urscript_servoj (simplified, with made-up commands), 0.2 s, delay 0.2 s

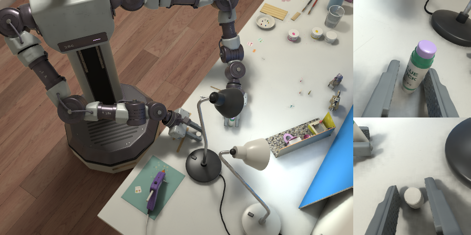R joints 54 -13 -81 66 -22 -33 -117, 516 346 12, 40 70 -59, 87 -50 0, 34. L joints 43 82 -96 89 26 15 -102, 517 471 16, 84 -36 -41, -39 -92 1, 34. Torso joints 640. Camera 1123 63 1364, -46 14 -88, 31 95 -1
right: servoj([0.9370, -0.2313, -1.4110, 1.1476, -0.3874, -0.5758, -2.0486])
right: rq_move(171)
left: servoj([0.7424, 1.4288, -1.6691, 1.5521, 0.4617, 0.2543, -1.7859])
left: rq_move(172)
set_torso([0.640])

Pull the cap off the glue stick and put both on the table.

right: servoj([0.9393, -0.2233, -1.4059, 1.1656, -0.3981, -0.5855, -2.0412])
right: rq_move(161)
left: servoj([0.7392, 1.4374, -1.6693, 1.5597, 0.4643, 0.2560, -1.7856])
left: rq_move(162)
